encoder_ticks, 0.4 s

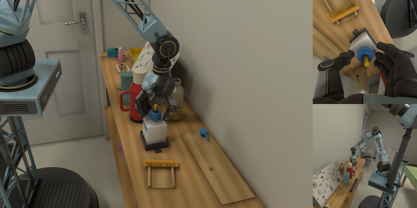R joints 41 30 37 118 -24 43 -140, 593 -103 148, -6 3 -100, -87 49 7, 61, tips 0 -43 176, 30 41 178, 0 41 178, -30 41 178. Torso joints 495. Base. Camera 500 -932 714, 10 84 -53, 100 -9 4
2519,2388,2465,3393,1778,2542,450,61,0,-43,176,30,41,178,0,41,178,-30,41,178,495,0,0,2048

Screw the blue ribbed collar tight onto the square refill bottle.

2517,2388,2464,3392,1778,2542,452,27,0,-26,176,30,24,178,0,24,178,-30,24,178,495,0,0,2048
